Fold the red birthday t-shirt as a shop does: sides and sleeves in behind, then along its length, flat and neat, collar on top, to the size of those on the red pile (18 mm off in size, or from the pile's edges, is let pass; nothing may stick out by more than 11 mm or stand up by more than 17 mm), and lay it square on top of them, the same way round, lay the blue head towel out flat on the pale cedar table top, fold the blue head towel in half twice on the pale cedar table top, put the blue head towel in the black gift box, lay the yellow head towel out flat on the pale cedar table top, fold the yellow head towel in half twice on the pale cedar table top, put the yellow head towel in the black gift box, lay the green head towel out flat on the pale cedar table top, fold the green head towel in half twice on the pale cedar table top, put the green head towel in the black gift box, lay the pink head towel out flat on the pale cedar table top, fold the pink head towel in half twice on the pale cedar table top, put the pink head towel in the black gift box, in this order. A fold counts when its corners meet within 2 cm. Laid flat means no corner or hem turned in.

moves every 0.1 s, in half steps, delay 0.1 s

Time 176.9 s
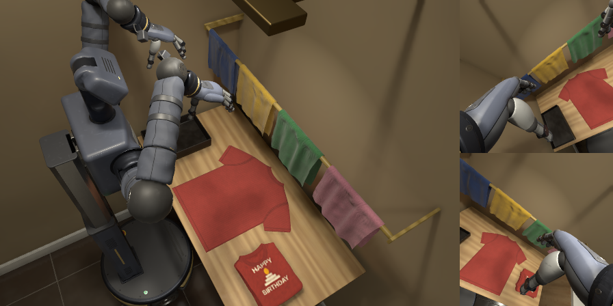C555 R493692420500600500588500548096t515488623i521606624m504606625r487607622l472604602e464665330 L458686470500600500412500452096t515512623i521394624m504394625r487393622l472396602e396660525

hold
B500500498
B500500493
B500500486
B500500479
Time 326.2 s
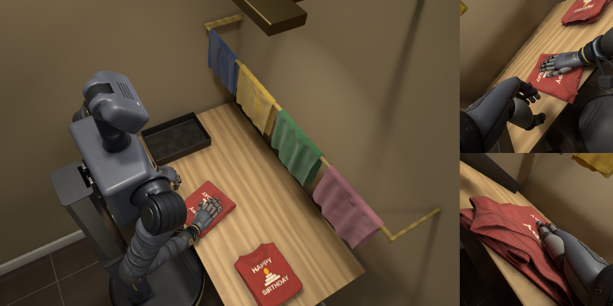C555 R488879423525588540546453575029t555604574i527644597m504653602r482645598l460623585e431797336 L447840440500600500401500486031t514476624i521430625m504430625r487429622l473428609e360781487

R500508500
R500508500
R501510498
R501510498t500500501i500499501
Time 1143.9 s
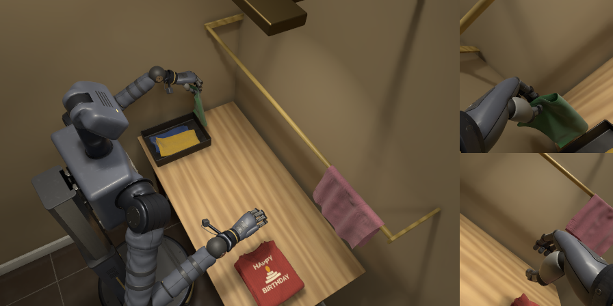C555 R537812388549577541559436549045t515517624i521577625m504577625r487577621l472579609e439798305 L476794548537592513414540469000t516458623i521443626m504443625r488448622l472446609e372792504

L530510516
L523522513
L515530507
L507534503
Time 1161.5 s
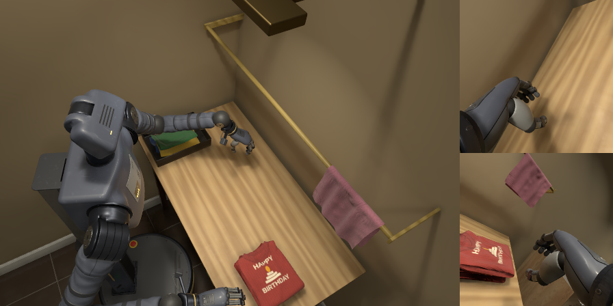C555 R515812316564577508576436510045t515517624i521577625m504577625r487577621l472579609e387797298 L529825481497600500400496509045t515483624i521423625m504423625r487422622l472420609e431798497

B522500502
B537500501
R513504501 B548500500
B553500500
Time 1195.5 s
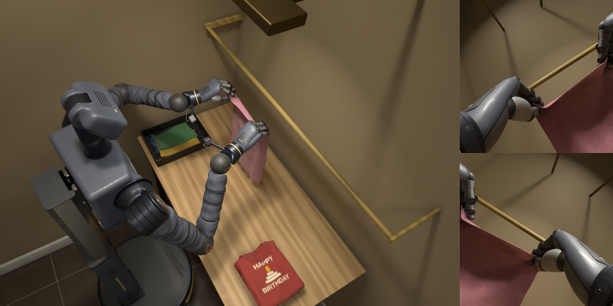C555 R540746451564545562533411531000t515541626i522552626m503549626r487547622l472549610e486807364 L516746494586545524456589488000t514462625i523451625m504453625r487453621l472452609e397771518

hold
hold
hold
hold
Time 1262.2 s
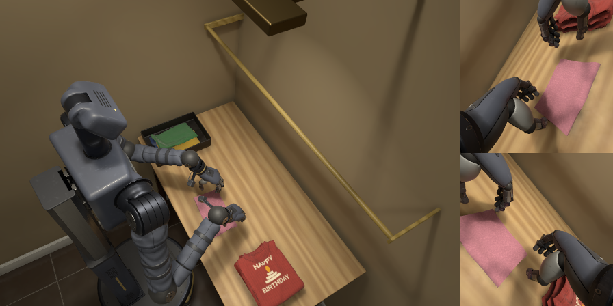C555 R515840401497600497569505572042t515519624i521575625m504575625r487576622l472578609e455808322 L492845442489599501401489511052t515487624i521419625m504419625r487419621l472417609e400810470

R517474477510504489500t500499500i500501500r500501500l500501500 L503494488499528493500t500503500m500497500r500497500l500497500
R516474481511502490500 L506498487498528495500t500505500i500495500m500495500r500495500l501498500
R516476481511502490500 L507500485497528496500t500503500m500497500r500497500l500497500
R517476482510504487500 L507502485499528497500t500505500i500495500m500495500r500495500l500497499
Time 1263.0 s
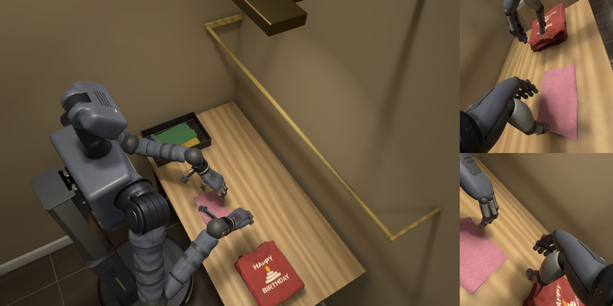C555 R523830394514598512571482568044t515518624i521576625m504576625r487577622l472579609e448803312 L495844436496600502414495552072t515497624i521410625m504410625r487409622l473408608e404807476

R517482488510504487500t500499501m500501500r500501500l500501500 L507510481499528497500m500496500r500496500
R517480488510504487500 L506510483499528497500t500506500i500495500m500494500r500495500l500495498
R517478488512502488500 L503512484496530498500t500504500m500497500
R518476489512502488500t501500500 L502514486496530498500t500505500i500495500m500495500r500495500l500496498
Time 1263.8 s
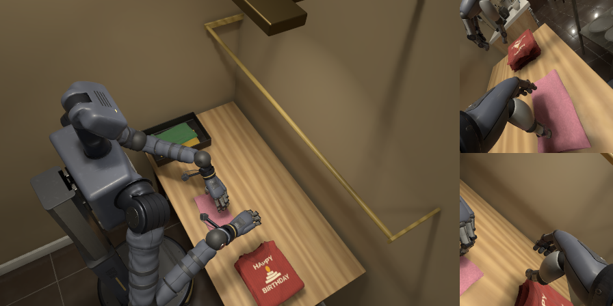C555 R531819389533590528568457559045t515517625i521576625m504577625r487578622l472580609e442799307 L497850429500600500444500583094t515508624i521398625m504399625r487398622l473400605e412803478

R523472493518502480500 L495540491498516499500l499496498
R515482496515502483500 L497540496498510499500
R509490500510502487500 L500536500t500501500
R504496500507500490500 L500528500
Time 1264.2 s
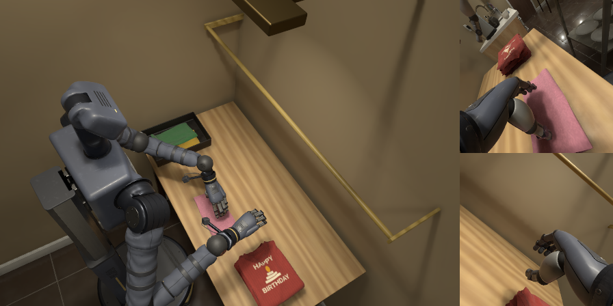C555 R536813388546581538562441552045t515517625i521576625m504577625r487578622l472580609e440798305 L496858427500600498454502589096t515510623i521397625m504396625r487395622l472397603e414803476

R502498501505500494500 L498518499
L498508499
hold
hold
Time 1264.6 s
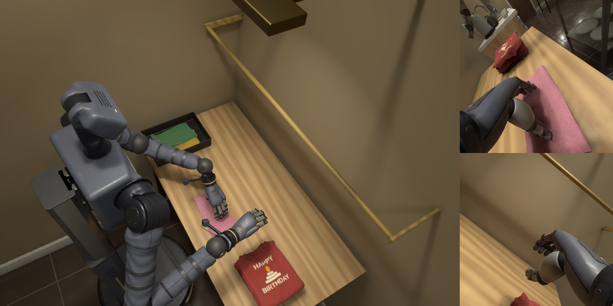C555 R537813388550577541559436549045t515517625i521576625m504577625r487578622l472580609e439797305 L496862427501600498454502589096t515511624i521398625m504396625r487395622l472397603e413804475

L501500503
hold
L500502500
hold
L500502500
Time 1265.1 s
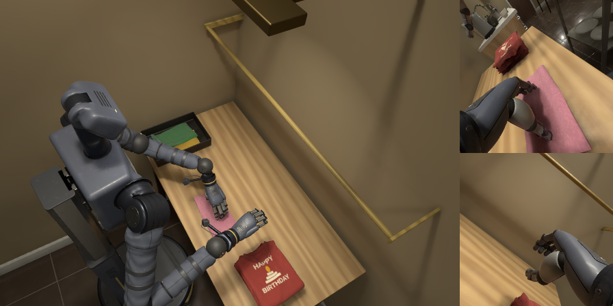C555 R537813388550577541559436549045t515517625i521576625m504577625r487578622l472580609e439797305 L496862427501600498454502589096t515511624i521398625m504396625r487395622l472397603e413804475

L500502500
L500502500
L500504500
hold
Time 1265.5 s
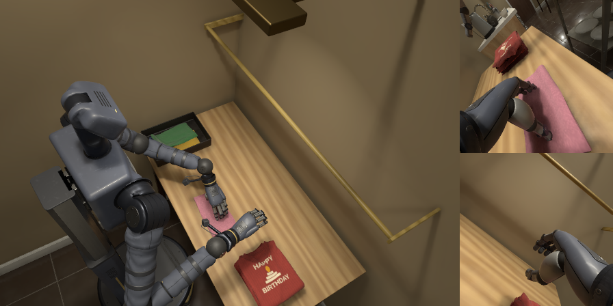C555 R537813388550577541559436549045t515517625i521576625m504577625r487578622l472580609e439797305 L496863427501600498454502589096t515511624i521398625m504396625r487395622l472397603e413804474

L500502500
L500504500
L500506500
hold
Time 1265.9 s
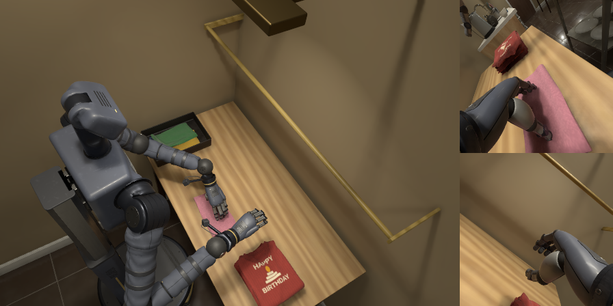C555 R537813388550577541559436549045t515517625i521576625m504577625r487578622l472580609e439797305 L496864427501600498454502589096t515511624i521398625m504396625r487395622l472397603e413804474

hold
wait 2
L500504500
hold
hold
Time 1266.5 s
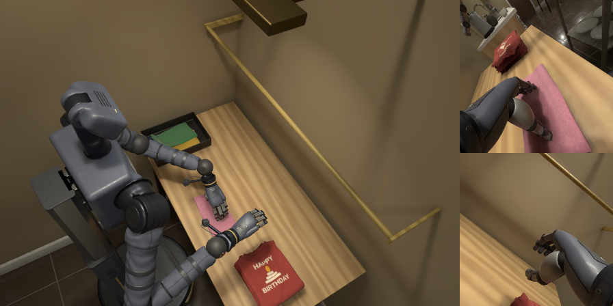C555 R537813388550577541559436549045t515517625i521576625m504577625r487578622l472580609e439797305 L496864427501600498454502589096t515511623i521398625m504396625r487395622l472397603e414804474

L498504504500498500500
L498504510500494500500
L497504516500488500500
L496504522500482500500t501499500
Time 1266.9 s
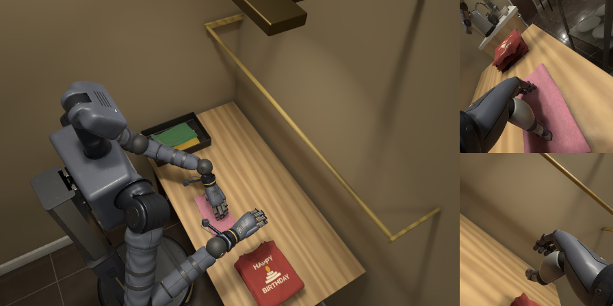C555 R537813388550577541559436549045t515517625i521576625m504577625r487578622l472580609e439797305 L496864428501600499451502587096t515510624i521398625m504395625r487395622l472397603e413804474

L494506528500478500500
L492506536500472500500t501500500
L489506539500470500500
L487506538498470499500t501502500
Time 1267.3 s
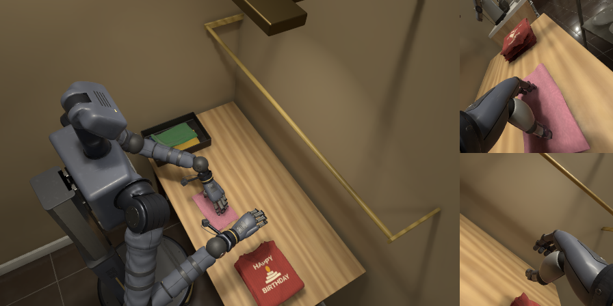C555 R537813388550577541559436549045t515517625i521576625m504577625r487578622l472580609e439797305 L495864435501600499434502576096t515509624i521398625m504395625r487395622l472397603e406806477

L485506537500470500500
L482506538500468500500
L481508535500468500500
L479506535499470502500t500501500
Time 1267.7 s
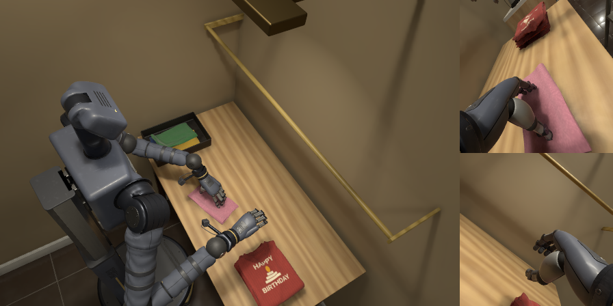C555 R537813388550577541559436549045t515517625i521576625m504577625r487578622l472580609e439797305 L492864441502600499421502561096t516510624i521398625m504395625r487395622l472397603e399808477

L478506534500470500500m500501500
L477506536498470499500
L474506532500470500500m499502500
L473508529500470500500
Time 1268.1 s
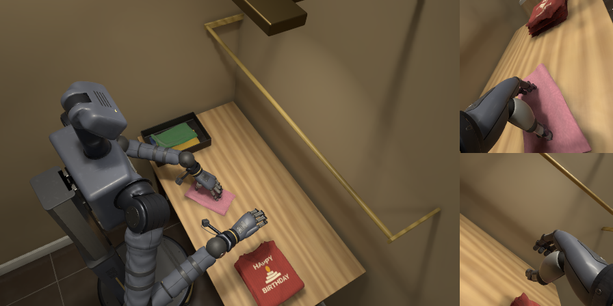C555 R537813388550577541559436549045t515517625i521576625m504577625r487578622l472580609e439797305 L488864448502600499410502543096t516510624i521398625m504395625r487395622l472397603e390810477

L472508527500468500500
L469506528500468500500
L468508527500470500500
L467508524500470500500
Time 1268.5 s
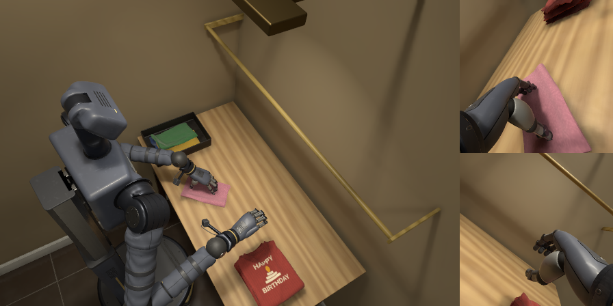C555 R537813388550577541559436549045t515517625i521576625m504577625r487578622l472580609e439797305 L483864453502600499402502521096t515511624i521398625m504396625r487395622l472397603e381812473

L466508522500470500500
L465506519500468500500m500501500
L463508518500468500500t500501499
L462508515500470500500
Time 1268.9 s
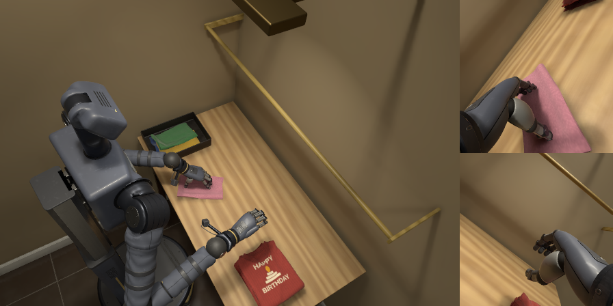C555 R537813388550577541559436549045t515517625i521576625m504577625r487578622l472580609e439797305 L475864458502600499400502496096t515510623i521398625m504396625r487395622l472397603e371813464

L463506514500470500500m501500501
L464506512502470501500
L463506509502470501500t500500499
L462506506500468500500t500499500
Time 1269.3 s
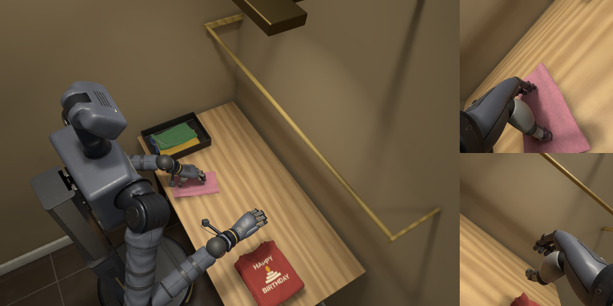C555 R537813388550577541559436549045t515517625i521576625m504577625r487578622l472580609e439797305 L468864460502600500403502475096t515510623i521397625m505394625r487395622l472397603e363814455

L463506505500470500500t500498500m499503500
L467506504501474503500t501497501
L475508502501480503500t501497501
L480508500499484502500
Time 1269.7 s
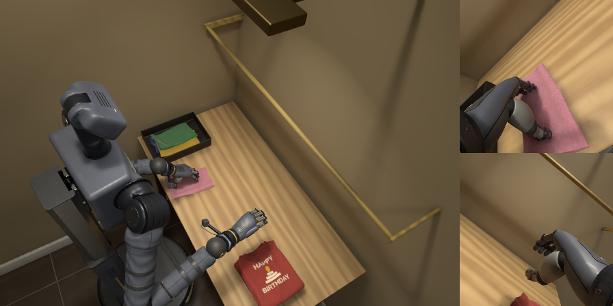C555 R537812388550577541559436549045t515517625i521576625m504577625r487578622l472580609e439797305 L463864461502600501409502459096t515507623i521397625m504395625r487395622l472397603e359813447

L485508500500490500500t501499501m499502501
hold
hold
L496508500
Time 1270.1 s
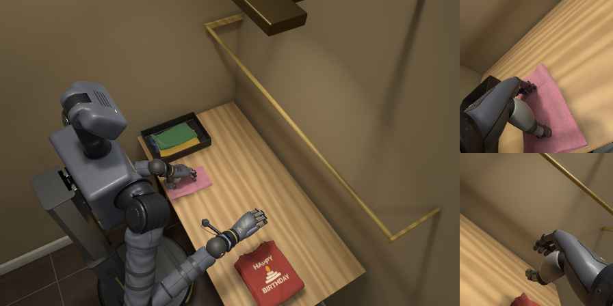C555 R537813388550577541559436549045t515517625i521576625m504577625r487578622l472580609e439797305 L461864461502600501411502454093t515505624i521397625m504396626r487395622l472397603e358813442

Lt501501499
hold
L500498500t501501500i500499500m500503500l500501500
L497494501e497500512
L496486498t500499501i500501500m500504500r500502500l500501501e494498526
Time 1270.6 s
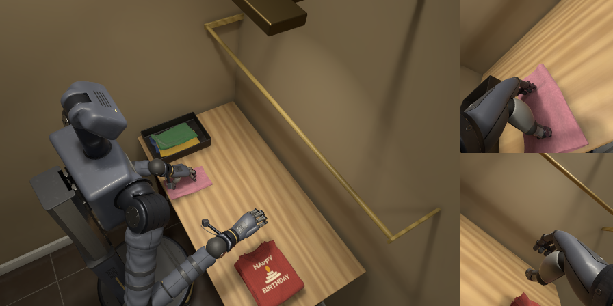C555 R537813388550577541559436549045t515517625i521576625m504577625r487578622l472580609e439797305 L461864461502600501411502454093t516506624i521397625m504398626r487395622l472398603e358813443

L497474501t499501500m500500499e494498526
L500468500t499500500i500503500m500501499r500504500l500501501e498498514
L498470499t499501500l500502501
L495474497502500496500t499497500i500501500m500501500r500504500l500503502
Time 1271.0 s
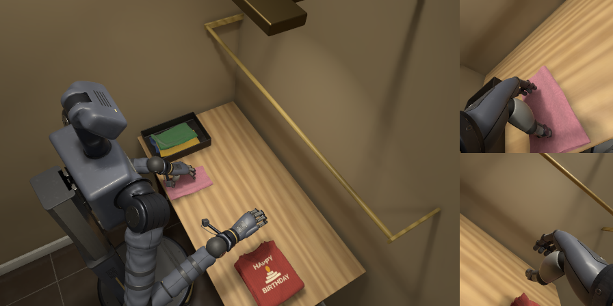C555 R537812388550577541559436549045t515517625i521576625m504577625r487578622l472580609e439797305 L460858461502600501411502454091t516506624i521400625m504400625r487399622l472399604e357812447

L490480498503500493500t500490502i500503501m500503501l500503502
L485484495503500493500t500498500i500502500m500501500r500505500
L479488493503500493500t500495501i500504501m500503501l500503502
L475490493505500494500t500501499i500501499m500503500l500501501
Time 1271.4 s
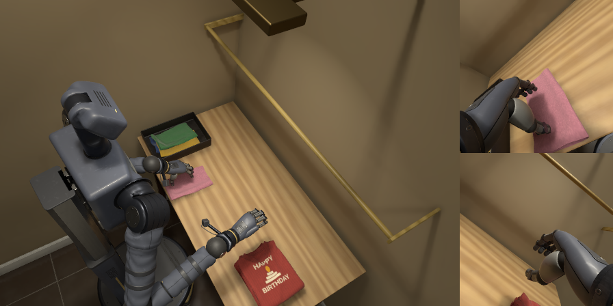C555 R537812388550577541559436549045t515517625i521576625m504577625r487578622l472580609e439797305 L457854460508600503412508454084t515501625i521403626m504402625r487404622l472402606e352811445

L473492492505500494500t500498499i500504499m500505500r500503500l500503501
L474492490504498491500t500499499i500503499r500505500l500504502
L472496489504498491500t500496500i500505500m500505500r500505500l500501501
L471498486504500491500t500494500i500507500m500505500r500505500l501506502
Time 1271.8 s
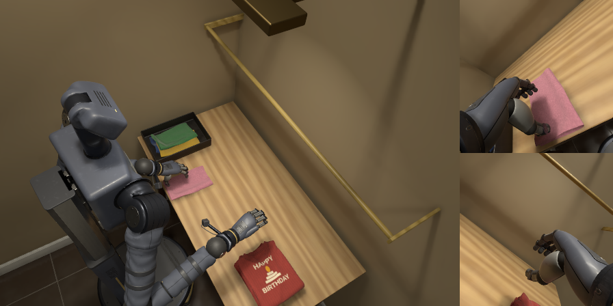C555 R537813388550577541559436549045t515517625i521576625m504577625r487578622l472580609e439797305 L452852458513599507413515453076t515498624i521407625m504407625r487409622l472406607e343807442

L471502486507500490500m500505500r500504500l501504501
L469508486508500488500t500495500i500506500m500505500r500505500l500506501
L466514482506500487500t500496500m500505500r500504500l499501500
L466522482507500485500t500495500i500505500m500505500r500505500l499500499
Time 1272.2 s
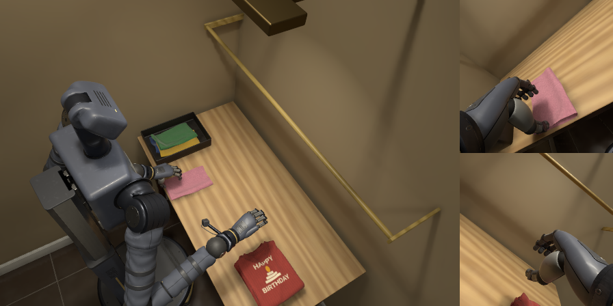C555 R537813388550577541559436549045t515517625i521576625m504577625r487578622l472580609e439797305 L446854455522597511414524455063t515492624i521415625m504413625r487415622l473416611e334801435

L471526486509500486500t500496500i500504500m500505500r500504500l499498499
L481532489508500488500t500495500i500504500m500505500r500504500l499497498e486480458
L492538494503500493500m500501500l499500498e500496485
L498540499t500491500i500505500m500502500e507506503
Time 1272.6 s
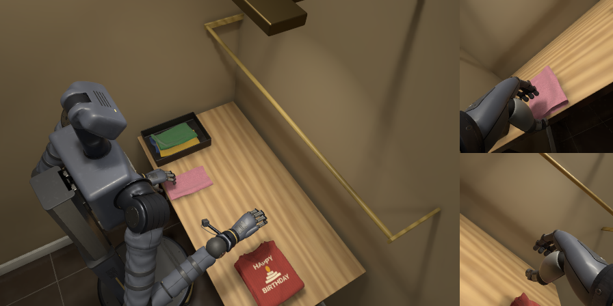C555 R537812388550577541559436549045t515517625i521576625m504577625r487578622l472580609e439797305 L441859452529594516417533456053t515487624i521419625m504419625r487419622l473417611e331797428

L501536503t500498500i500502500l499500498e509510513
L502528501t500501500i500500501l500500499e507510512
L500520500i500498500e505506503
L500512500e504504497
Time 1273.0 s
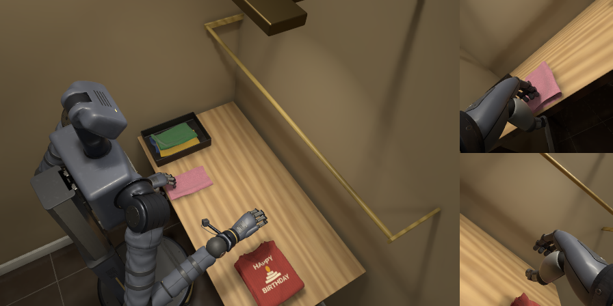C555 R537813388550577541559436549045t515517625i521576625m504577625r487578622l472580609e439797305 L442866452530594516417534456049t515485624i521421626m504420625r487420622l473418609e333799429

Le502500496
L500504500500500500500m500501500
hold
hold
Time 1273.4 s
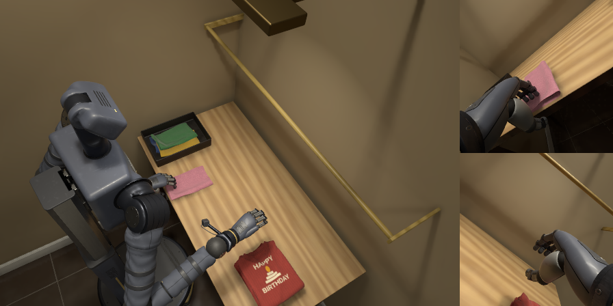C555 R537812388550577541559436549045t515517625i521576625m504577625r487578622l472580609e439797305 L442867453530594516417534456051t515486624i521420625m504420625r487420622l473418609e333799428

L498502499
hold
hold
Lm500502500
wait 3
L500504500m500503500
hold
hold
L498504499501500498500m500501500r500503500l500502500e497500501
L496504500502500496500t500495500i500502500r500506500l500505500e497498496
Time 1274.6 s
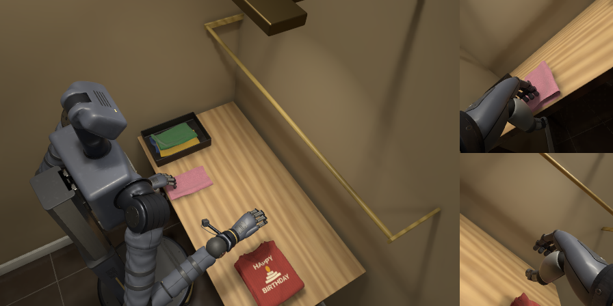C555 R537813388550577541559436549045t515517625i521576625m504577625r487578622l472580609e439797305 L442867452531594516417535456051t515486624i521420625m504420625r487420622l473418609e333799427

L494502499503500493500t500497500i500503500m500503500r500503500l500504500e498494481
L493504497504500491500t500497500i500502500m500501500r500503500l500503500e502490468
L493504497505500489500t500492499i500505500m500503500r500503500l500502500e500490471
L493504497507500490500t500496500m500505500r500505500l500504500e497494488
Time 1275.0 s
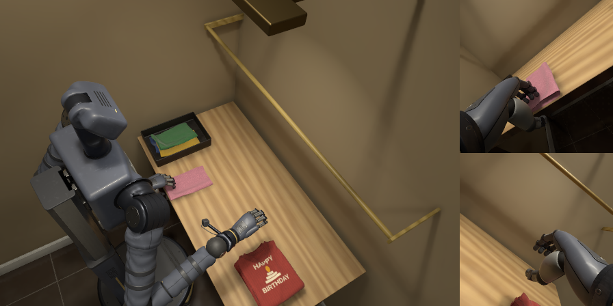C555 R537812388550577541559436549045t515517625i521576625m504577625r487578622l472580609e439797305 L441867452535592519419540457046t515483624i521422625m504421625r487424622l473422609e333797424

L494504495507500490500t500496500i500505500e491500520
L492502494505500489500t500498500i500505500m500505500r500505500l500505500e485504551
L491502496506500487500t500497500i500505500m500505500e486506562
L492502498507500485500t499497500i500505500m500505500r500504500l500504500e492506560
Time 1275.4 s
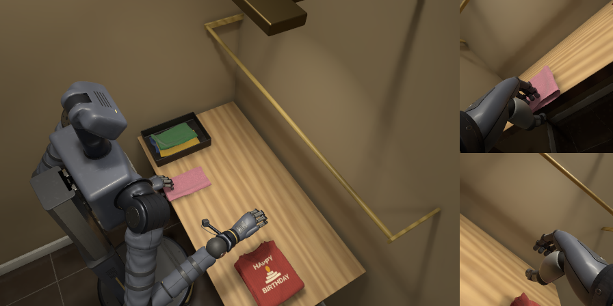C555 R537812388550577541559436549045t515517625i521576625m504577625r487578622l472580609e439797305 L440867451542588523422548459037t516477624i521426625m504424625r487429622l473427609e331797427

L493504497508500484500t499497500i500505500m500505500r500503500e497508554
L493504497508500484500t500497500i500505500m500505500r500504500l500504500
L492504494508500482500t500496500i500505500m500505500
L491504496509500480500i500506500m500506500r500503500l500503500
